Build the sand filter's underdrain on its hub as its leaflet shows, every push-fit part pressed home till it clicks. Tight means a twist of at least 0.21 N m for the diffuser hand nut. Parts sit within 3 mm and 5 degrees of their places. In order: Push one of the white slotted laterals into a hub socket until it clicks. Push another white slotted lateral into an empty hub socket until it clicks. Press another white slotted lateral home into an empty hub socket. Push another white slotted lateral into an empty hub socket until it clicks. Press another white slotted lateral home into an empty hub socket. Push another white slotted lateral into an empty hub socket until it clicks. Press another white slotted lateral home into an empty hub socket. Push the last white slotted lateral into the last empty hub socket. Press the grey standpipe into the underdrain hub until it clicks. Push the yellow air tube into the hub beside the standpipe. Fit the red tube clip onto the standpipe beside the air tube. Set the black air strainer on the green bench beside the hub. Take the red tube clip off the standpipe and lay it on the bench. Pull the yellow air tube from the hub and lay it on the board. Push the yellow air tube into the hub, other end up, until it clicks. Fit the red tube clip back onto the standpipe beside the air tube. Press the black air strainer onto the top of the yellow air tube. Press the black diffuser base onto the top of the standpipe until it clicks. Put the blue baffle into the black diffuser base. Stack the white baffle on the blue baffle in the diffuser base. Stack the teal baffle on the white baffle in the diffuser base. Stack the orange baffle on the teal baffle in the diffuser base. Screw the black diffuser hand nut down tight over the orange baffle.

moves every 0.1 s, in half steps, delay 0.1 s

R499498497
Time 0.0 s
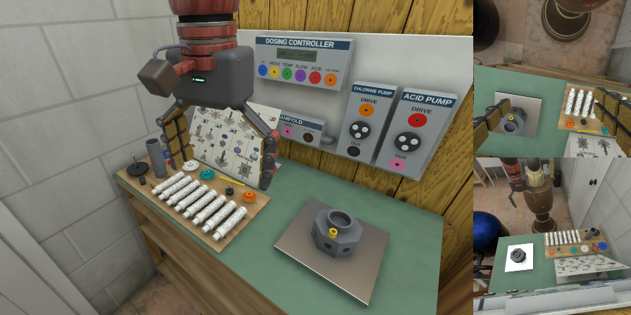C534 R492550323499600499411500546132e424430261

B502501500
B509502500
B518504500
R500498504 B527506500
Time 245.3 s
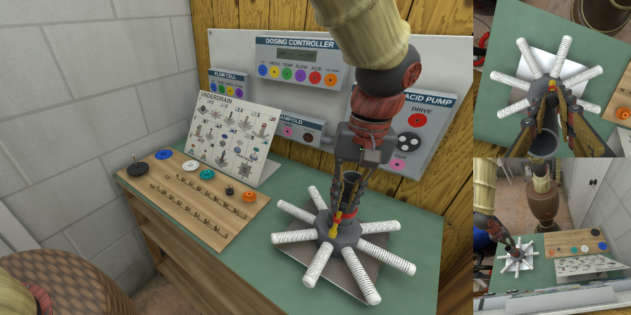C534 R556588343499600500405499530020e478457306

R496494500500500500540
R496494500500500500540
R496494500500500500540
R496494498500502500540
R496494498500502500540
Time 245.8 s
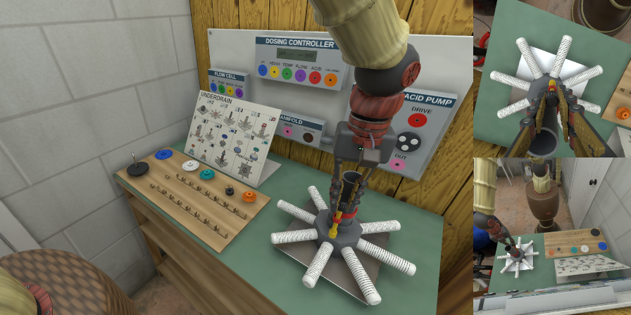C534 R556587343500600500405500531028e478457306

R498496499500500500540
R498496499500500500540
R498494499500500500540
R496480498500500500540
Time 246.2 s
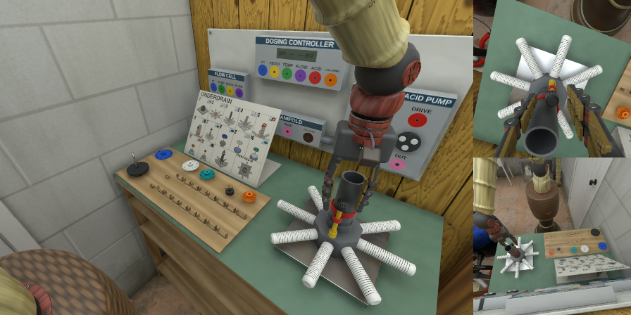C534 R556587343499600499405500531062e478457306

R496460498500498500538
R496434498
R492416503
R469406518500498500500
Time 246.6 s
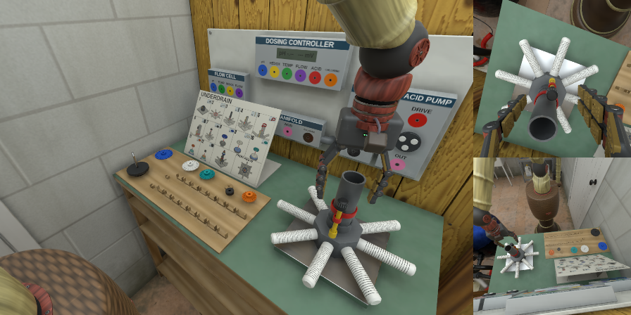C534 R556576343499600500405500530098e474452305

R438412534500494500500
R405442553500490500500
R386478564500490500500
R379510569499490502500
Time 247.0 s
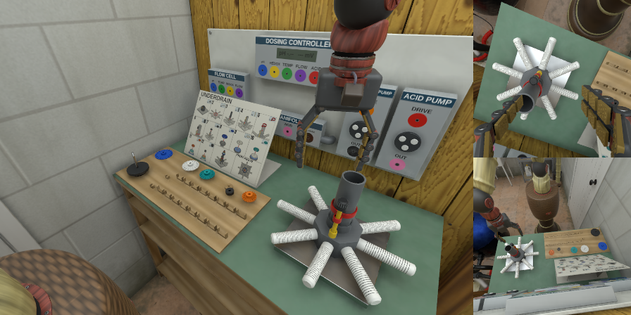C534 R539564353500600499403500525100e461444305

R383522569501490503500
R383530569501490503500
R383532569502490501500
R381532569502490501500
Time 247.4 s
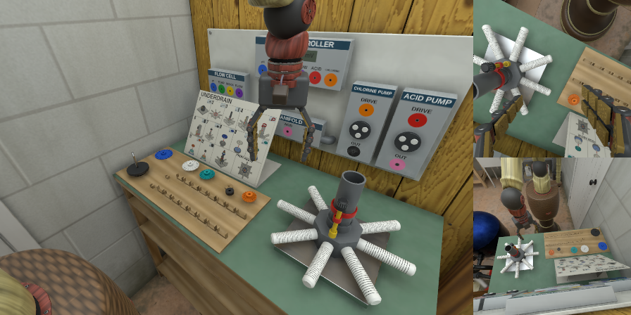C534 R516570367500600499402500519100e451442309

R380532568502490501500
R381532569501490503500
R381532569501490503500
R383532569501490503500
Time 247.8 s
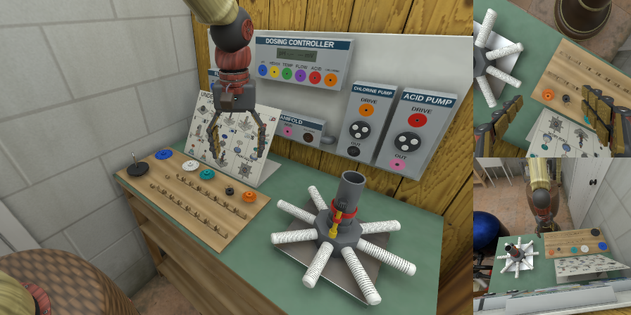C534 R492577381500600499401500512100e443442315

R383532569502490501500
R383532569504490502500
R382532567504490502500
R384532568503490504500
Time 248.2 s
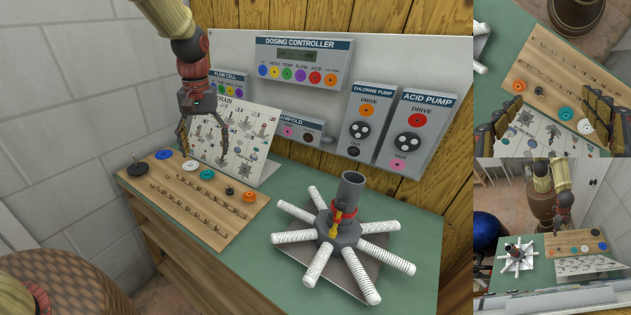C534 R469583395501600499400501505100e435445323

R384532568501488503500
R385532570501488503500
R384532568502490501500
R384532568504490502500
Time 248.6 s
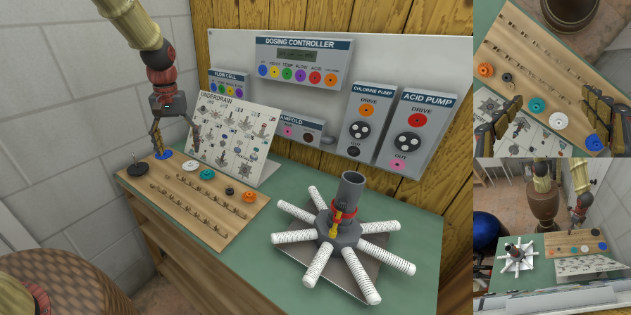C534 R445590409501600499400501498100e427450334

R384532568504490502500
R384532568503490504500
R386532569501490503500
R386532569501490503500
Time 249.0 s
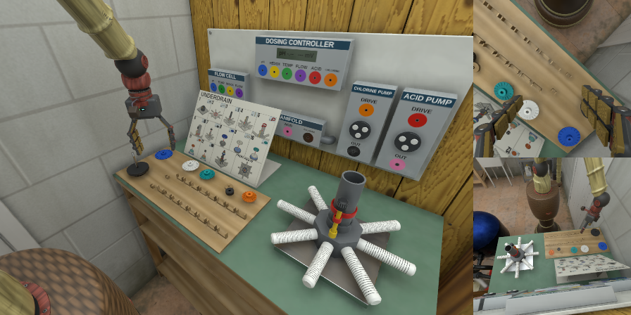C534 R422597422501600499400501491100e417457345

R386532569502490501500
R390530564504490502500
R401526556504490502500
R425520543
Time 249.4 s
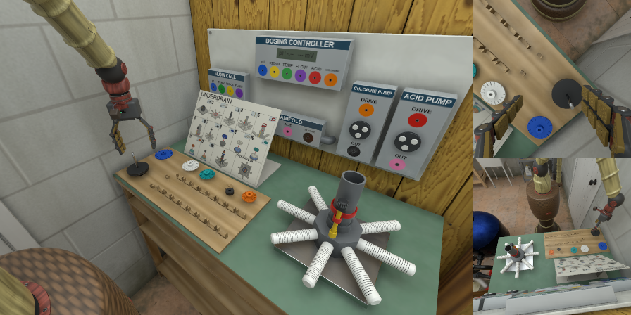C534 R400603435501600499401501484100e406466355

R449512531501496503500
R475506514
hold
hold
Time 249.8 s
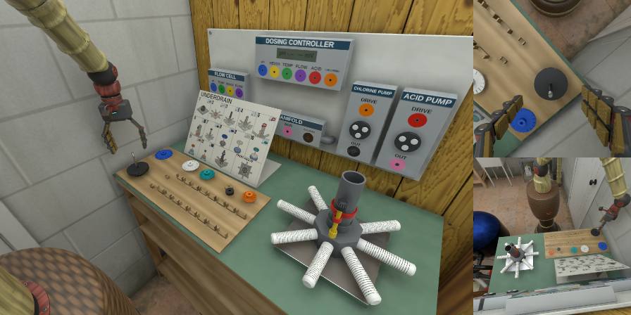C534 R393606440500600499402500482100e403470358

hold
R501496498
hold
R504496497
hold
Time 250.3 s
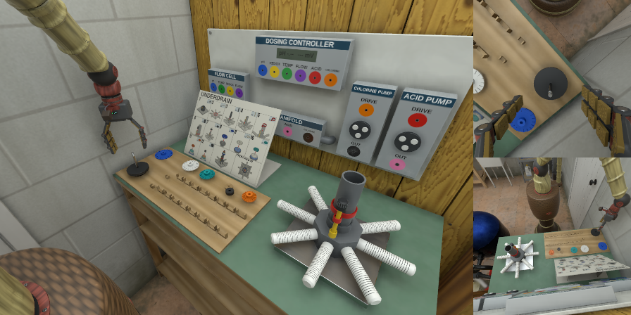C534 R393606440500600499402500482100e403470358

hold
hold
R501514498
R501534498503500499500
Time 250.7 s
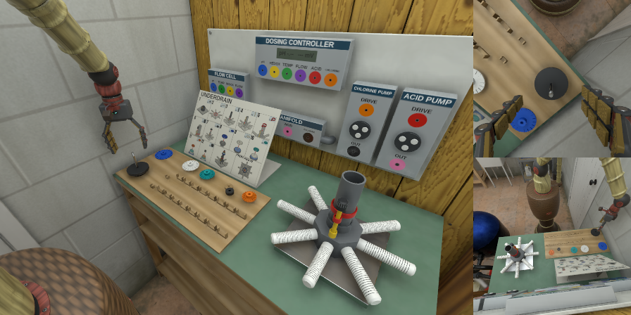C534 R393606440500600500402500482100e403470358

R504560497
R504574497
R504582496
R502576496
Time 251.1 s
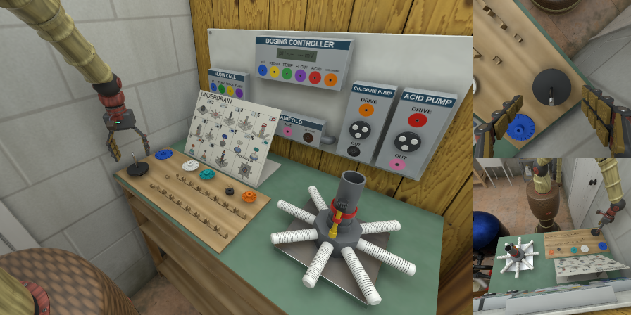C534 R394619440500600500402500482100e403479363

R501560498502498501500
R502542496
R502520496
hold
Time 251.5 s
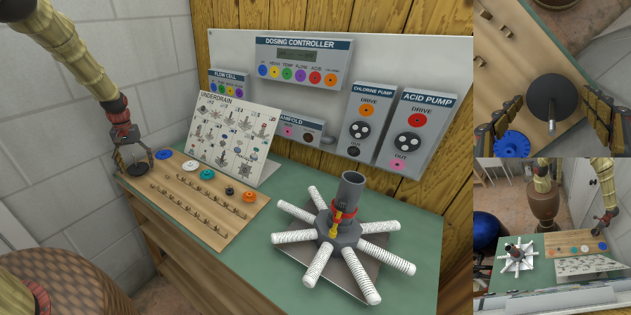C534 R394631440500600500402500482100e403485367

hold
hold
hold
R501498498500500500478
hold
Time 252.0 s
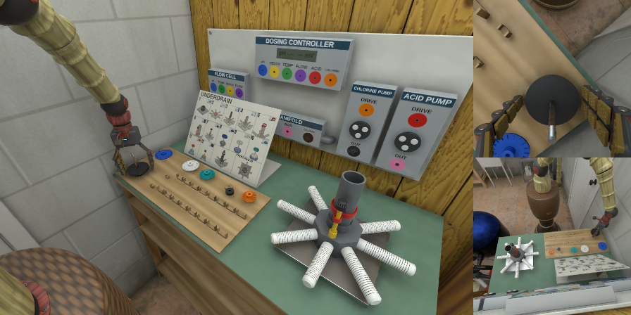C534 R394631440500600500402500482100e403485367

hold
hold
hold
hold
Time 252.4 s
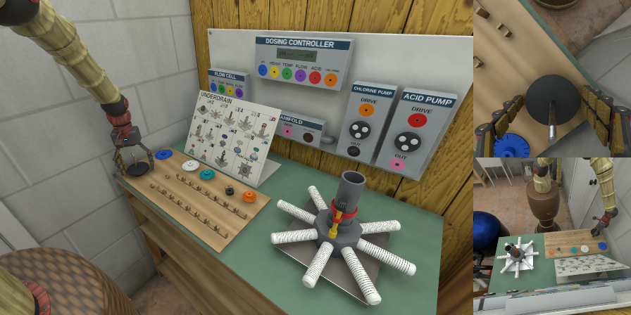C534 R394632440500600500402500482094e403485367

hold
hold
hold
R499496497500500500491
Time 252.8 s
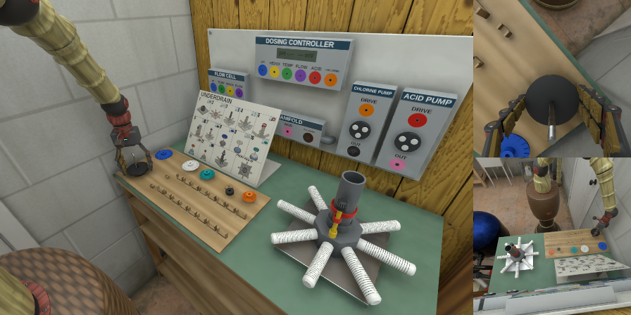C534 R394631440500600500402500482086e403485367

R499490497
R501478498
R510458494502504501500
R526438484500508500500
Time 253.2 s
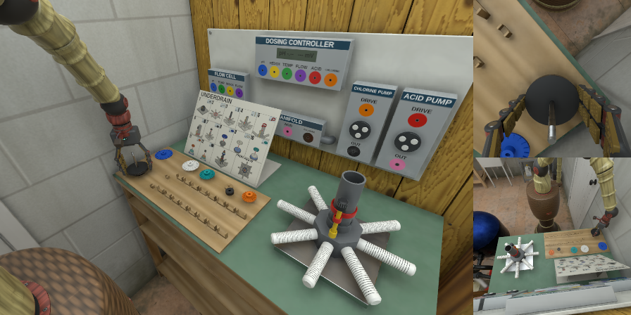C534 R394629440500600500402500482086e403483365

R554426468500514500500
R583426454500520500500
R603434444500524500500
R612444440498524499500
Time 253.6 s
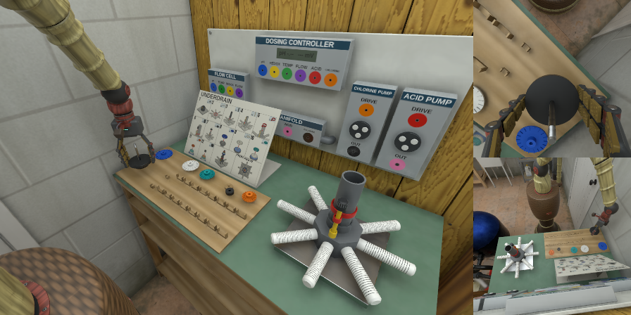C534 R406616433500600502400500493086e411470357

R615454439498524499500
R616460437498526499500
R616460437498526499500
R617460435496526498500
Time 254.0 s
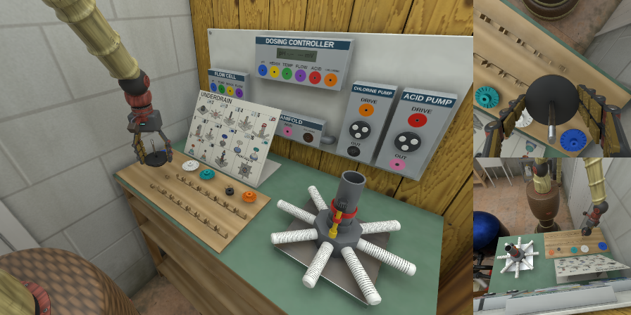C534 R429607422499600502401499510086e423460347

R617460435496524498500
R617460435498524499500
R619460436499526497500
R619460436499526497500
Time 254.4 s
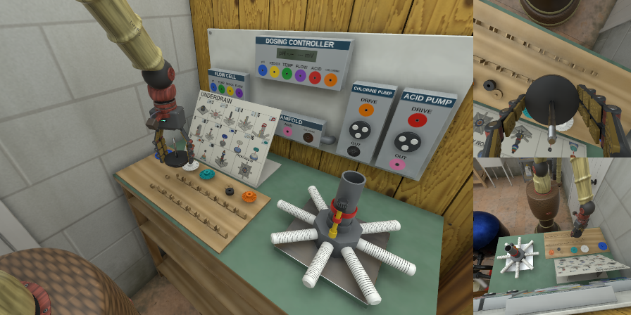C534 R452600409499600501404499527086e433454337

R617460435498524499500
R617460435498524499500
R619460436498526499500
R619462436499526497500
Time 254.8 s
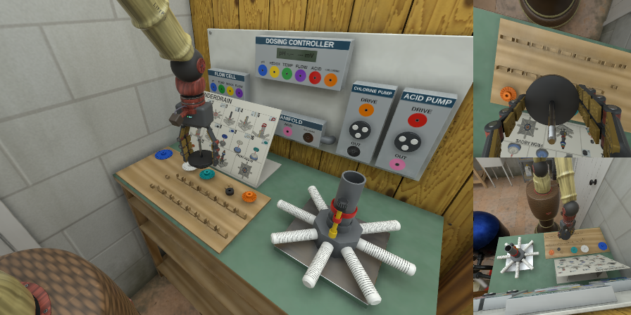C534 R475592397499600501410499543086e442449328

R618460438499526497500
R619460436499524497500
R619460436498524499500
R619460436498524499500
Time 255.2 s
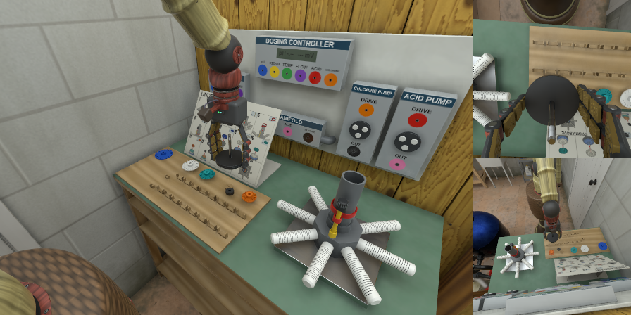C534 R499585385500600501419499559086e450447320

R619460436498526499500
R616460437498526499500
R616460437499526497500
R616460437499524497500
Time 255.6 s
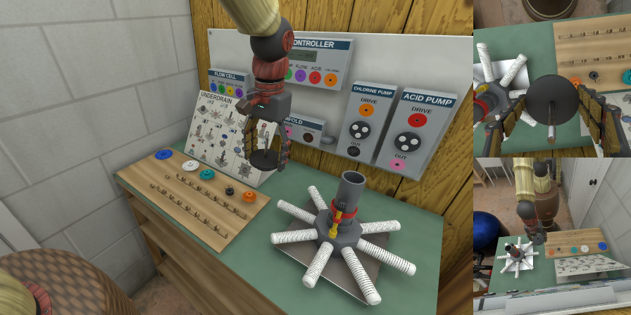C534 R522578373499600501431499572086e459447314

R616460437499524497500
R616462437498526499500
R612466440498524499500
R604472442498522499500
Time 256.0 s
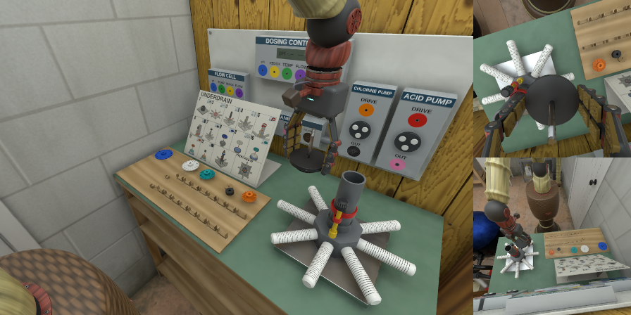C534 R546570360499600501444499583086e470450310

R584482452499518497500
R560494465499514497500
R532500480499508497500
R511500492
